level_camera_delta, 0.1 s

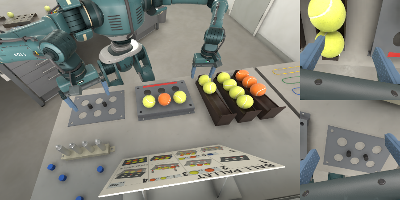R -232 387 316, 0 100 0, -82 0 -57, 110. L 237 510 551, -1 100 -1, -100 -1 2, 80. Base. Camera 626, -4 79 62, 100 6 0

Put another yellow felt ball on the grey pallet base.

L527505521501486499500 B500500500
